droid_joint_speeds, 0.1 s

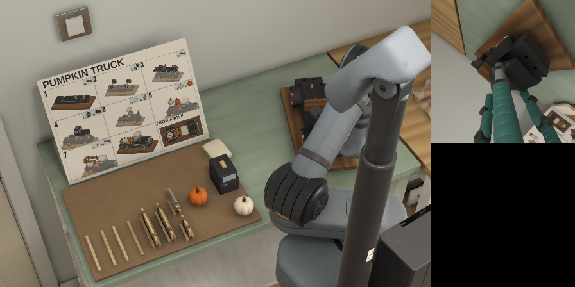R joints -48 118 51 131 121 63 -109, 466 -245 125, 71 -36 -61, -54 28 -79, 63. Torso joints 829. Base. Camera -516 731 1519, 58 -36 -73, -55 -83 -2

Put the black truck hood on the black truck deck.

[-0.02, 0.01, 0.11, -0.05, 0.02, 0.05, -0.06, 0.63, 0.000, 0.000, 0.000, 0.00]
